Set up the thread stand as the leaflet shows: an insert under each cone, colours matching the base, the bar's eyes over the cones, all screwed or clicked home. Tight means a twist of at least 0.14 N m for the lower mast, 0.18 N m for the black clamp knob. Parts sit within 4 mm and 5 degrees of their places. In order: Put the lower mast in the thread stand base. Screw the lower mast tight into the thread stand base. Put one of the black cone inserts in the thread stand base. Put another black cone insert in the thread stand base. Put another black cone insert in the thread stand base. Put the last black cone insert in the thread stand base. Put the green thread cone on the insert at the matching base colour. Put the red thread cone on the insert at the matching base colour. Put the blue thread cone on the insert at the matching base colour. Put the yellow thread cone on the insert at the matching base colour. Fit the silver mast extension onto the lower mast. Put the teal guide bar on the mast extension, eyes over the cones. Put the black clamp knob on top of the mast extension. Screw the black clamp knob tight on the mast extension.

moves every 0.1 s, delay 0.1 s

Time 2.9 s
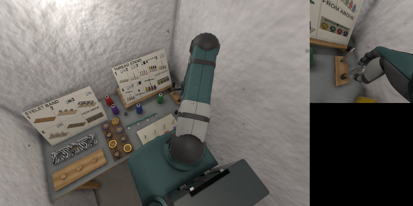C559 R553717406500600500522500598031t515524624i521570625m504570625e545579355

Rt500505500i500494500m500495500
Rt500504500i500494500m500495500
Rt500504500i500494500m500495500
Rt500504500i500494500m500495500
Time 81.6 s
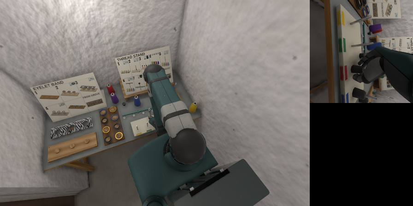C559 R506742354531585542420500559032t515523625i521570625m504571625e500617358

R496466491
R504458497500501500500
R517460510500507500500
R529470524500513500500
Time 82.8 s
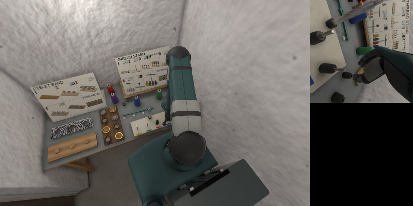C559 R529732378542586530442500582034t515522625i521571625m504572625e526599362

R503508505500501500500
R501503501
hold
hold
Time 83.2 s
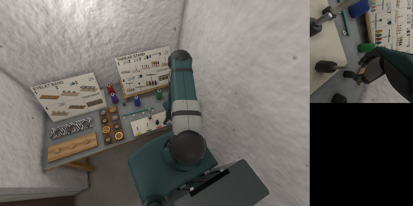C559 R531736381542586529444500583034t515522625i521571625m504572625e528603363

R504508502500501500500
R509516504500502500500
R511520506500503500500
R511520506500503500500
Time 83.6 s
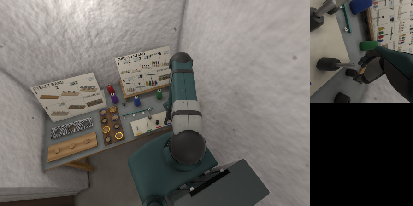C559 R534741382543586528446500584034t515522625i521571625m504572625e529606363

R509517505500502500500
R506511503500501500500
R503505502500501500500
hold
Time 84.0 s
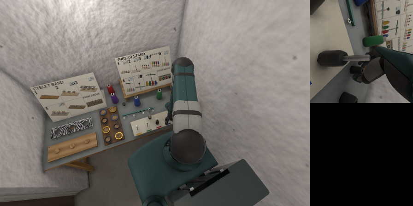C559 R537747384544586527448500586034t515522625i521571625m504572625e533613363

hold
Rt500506500i500495500m500495500
hold
Rt500506500i500495500
Rt500505500i500495500m500495500
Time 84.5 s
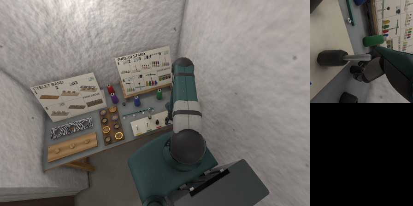C559 R537747384544586527448500586024t515527625i521567625m504567625e533613363

Rt500505500i500495500m500495500
Rt500502500i500499500
Rt500500499m500495500
Rm500498500
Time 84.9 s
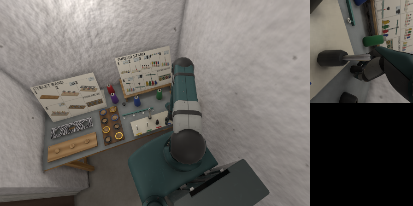C559 R537747384544586527448500586020t515529625i521565626m504563625e533613363

Rt501508498i500495499m500499499
Rt501513497i500492498m500499499
Rt501511498i500494499m500499499
Ri499493498m500498499
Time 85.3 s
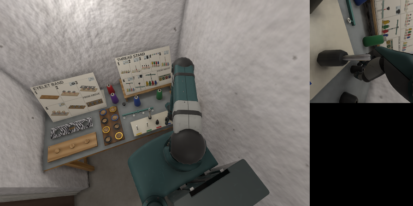C559 R537747384544586527448500586018t515531624i522564626m504563625e533613363

Rt501510498m500497499
R500501500i499492498
hold
Rt501511497
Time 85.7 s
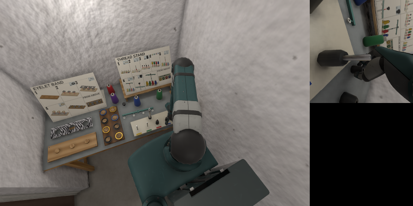C559 R537747384544586527448500586018t515530625i521564626m504562625e533613363

Rt501512497i500491498m501496499
R498494500t501513496i500491497
R495484500500499500500m501496498
R487474501500496500500t501514496
R474468502500493500500i499491497
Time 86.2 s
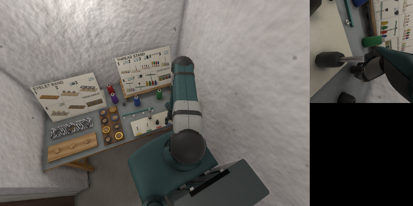C559 R535743384543586527447500585017t515531624i521563625m504562625e530607363

R464466503500491500500
R458466502500489501500
R455468501501489501500
R454470499501489501500
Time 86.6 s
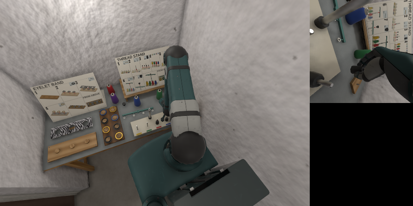C559 R520728385539586533436499576017t515531624i521564625m504562625e517592360

R453471497501488501500
R452473495501488501500
R451476490501488501500
R450480485501487502500
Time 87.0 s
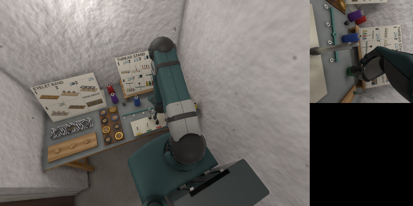C559 R499716384531586541423497564017t515531624i521564625m504562625e503580353

R452485478501487502500
R456490470500487501500
R462497462499487501500
R469504454498487500500
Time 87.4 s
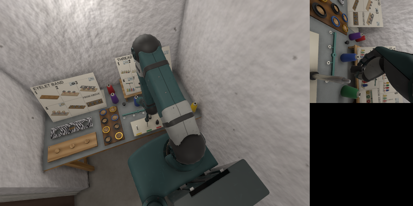C559 R480710373521586547412496548017t515531624i521564625m504562625e490576345

R477510451497488499500
R484514451497489499500
R489516454497490499500
R492515461498491499500
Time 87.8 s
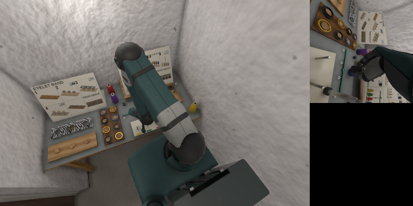C559 R471714353514587547405499532017t515531624i521564625m504562625e477583339

R494514470498493500500t503514496
R496513479499495500500
R497509488499497500500
R498504495
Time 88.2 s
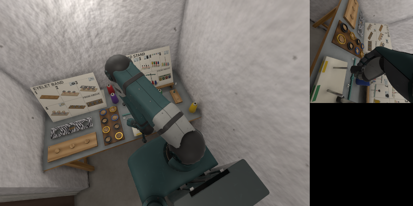C559 R469720342511588546403500523017t515531624i521564625m504562625e471589337

hold
R500500499
hold
R501502500
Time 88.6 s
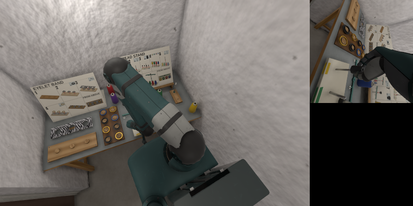C559 R469721340510588546403500522017t516531624i521564625m504562625e469590336

R502507500499501500500
R503510500
R502512500
R500517500
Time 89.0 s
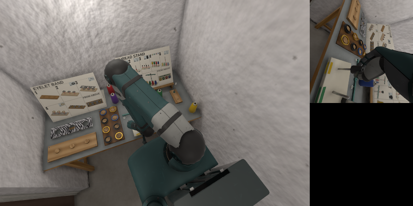C559 R470725340511589545403500523017t516531624i521564625m504562625e469594337

R500525500t501514496m500496499
R500530500
R500531500
R500526500
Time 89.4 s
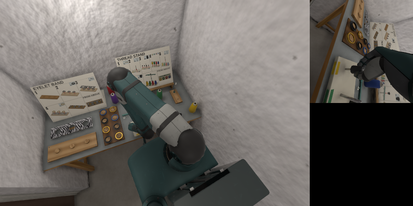C559 R470737340511589545403500523017t515531624i521564625m504562625e468607338

R500518500
R500511499
hold
hold
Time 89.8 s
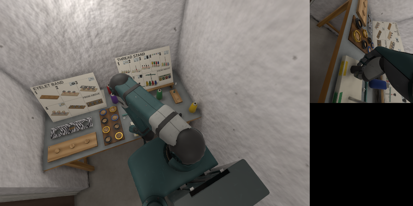C559 R470742340511589545403500523017t515531624i521564625m504562625e468613338

hold
Rt501510497i500493498m500497499
Rt500503499i500498499m500499499
Rt500499500i500501500m500501500
Rt500497500i500503500m500503500
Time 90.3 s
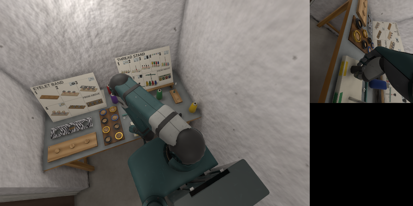C559 R470742340511589545403500523020t515529625i521565625m504563625e468613338

Rt500495500i500505500m500505500
Rt500493500i500507500m500508500
Rt500495500i500504500m500506500
Rt500498500
hold
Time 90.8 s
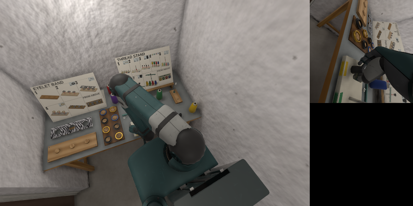C559 R470742340511589545403500523033t515523624i521571625m504571625e468613338

hold
R499490496500499500500
R498479490500498501500t500499500i500501500m500501500
R498468485499499502500
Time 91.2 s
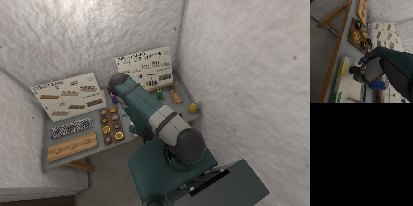C559 R469738338510589545402500522033t515523625i521571625m504571625e467609337

R500460484498501505500
R509458492498509509500
R519461503498516514500
R526473513500521517500
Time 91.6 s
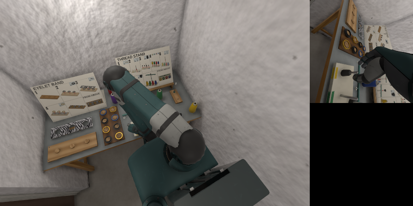C559 R473720335503591541407488534034t515522624i521572625m504572625e468597337

R530486521503523518500
R531495523504524518500
R532499522504524519500
R534502521504524519500
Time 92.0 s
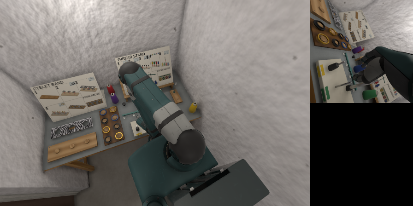C559 R485716343493589545430464562034t515522624i521572625m504572625e482608349

R536504520503524519500
R537506518501524518500
R538507516498524518500
R540507513496525518500
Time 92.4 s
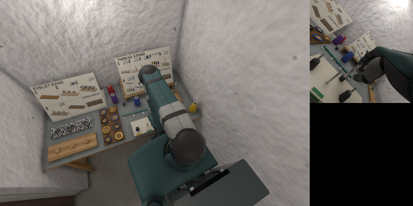C559 R499719351486586549469449580034t515522624i521572625m504572625e501620358

R541507511495524517500
R541507508495524517500
R541507506494524517500
R540507504493524516500
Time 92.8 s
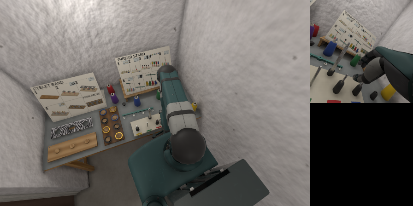C559 R516722355481586548513454588034t515522624i521572625m504572625e521623362

R539508503491523516500
R539508503490523515500
R539507503489523515500
R540508502490524515500
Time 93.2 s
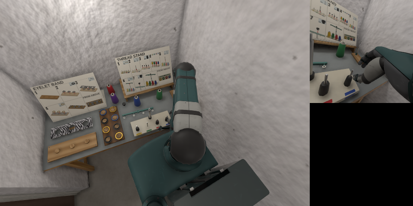C559 R532725357476587543552474581034t515522624i521572625m504572625e541617362

R541509503491524514500
R543511506494524513500
R543513509498523512500
R536514511501518509500
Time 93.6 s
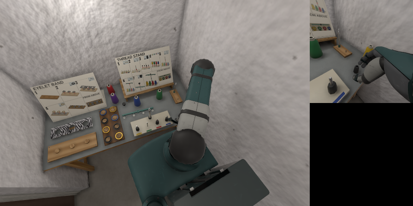C559 R549730360473585545581495559034t515522624i521572625m504572625e558612358

R527515513502512506500
R515514512501507504500
R507512509501503502500
R503506505
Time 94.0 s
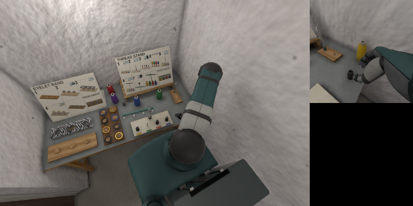C559 R556736365472582550587500549034t515522624i521572625m504572625e562614356

R501502502
R500500500500500500500
hold
R500501500
R497507503500499500500
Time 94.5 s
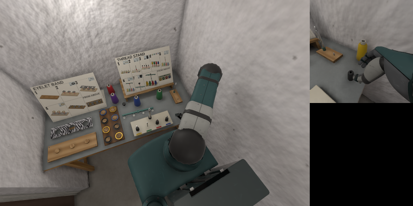C559 R557737366472582550587500548034t515522624i521572625m504572625e562615356

R495515507500498500500
R493519511500497500500
R493520512500497500500
R494516509500497500500
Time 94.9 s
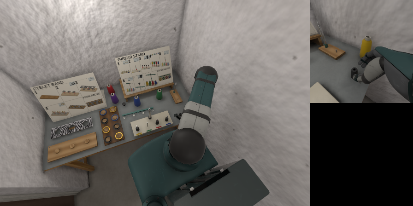C559 R554744370470582549585500552034t515522624i521572625m504572625e559621357

R496510506
R498505503500499500500
hold
hold
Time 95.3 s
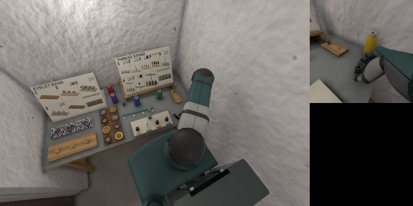C559 R553747371469582549584500554034t515522624i521572625m504572625e557624357

Rt501506500i500495500m500496500
hold
Ri500495500m500496500
Rt500505500i500495500m500496500
Rt500504500i500495500m500496500
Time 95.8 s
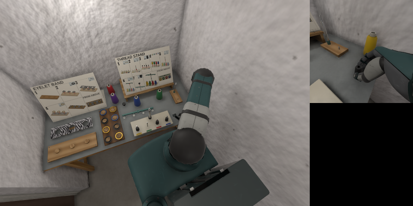C559 R553747371469582549584500554024t515528624i521567625m504568625e557623357

Rt500504500i500495500m500496500
Rt500499500i500500499m500495500
Ri500500499m500496500
Rm500495500
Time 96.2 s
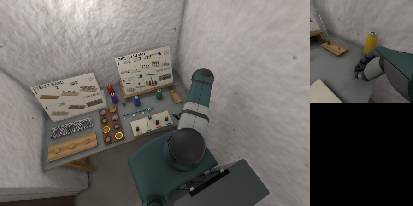C559 R553747371469582549584500554020t515529625i521564625m504563625e557623357

Rt500507499i500496500m500501500
Rt501512497i499493499m500500499
Rt500510498i500495499m500501499
Rm500498499
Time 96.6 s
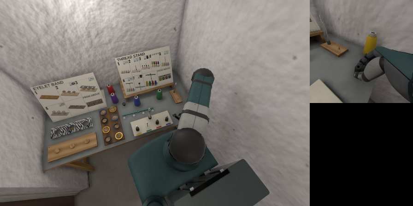C559 R553747371469582549584500554017t515530624i521563625m504563625e557623357

Rt501509498i500494498
Ri499493498m500497499
hold
hold
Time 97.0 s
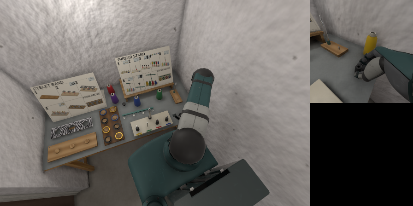C559 R553747371469582549584500554017t515531624i521563625m504563625e557623357

R501490500
R503480499500501500500
R508470497500503500500
R514464495500504500500
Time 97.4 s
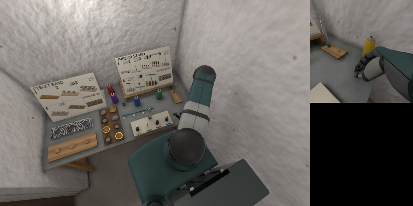C559 R555739371470582549585500552017t515531625i521563625m504562625e559616357

R519461493500506500500t501510497i500492498
R521461492500507500500t502512497
R521462492500507500500t502513496i500491497m500496498
R520465492500507500500
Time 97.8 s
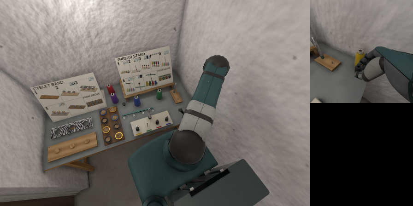C559 R563722367475582552590500543017t515531624i522563625m504562625e566598353

R518470492500506500500
R514475494500505500500
R510481496500503500500
R507487497500502500500
